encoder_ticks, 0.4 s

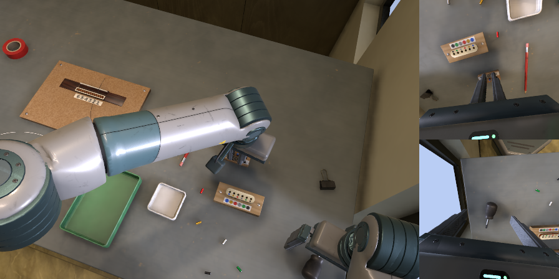R joints 41 7 -15 77 16 -116 14, 690 -215 40, 0 0 -100, 0 100 0, 128. L joints 76 0 -95 34 -100 69 -139, 810 46 29, 14 1 -99, -7 100 0, 15. Torso joints 766. Camera 521 -29 716, 39 20 -90, 51 -86 3
2520,2125,1882,2926,2233,730,2207,128,2912,2046,968,2437,914,2838,467,15,766

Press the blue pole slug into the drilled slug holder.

2520,2125,1882,2926,2233,730,2207,128,2920,2079,964,2496,904,2834,497,15,766
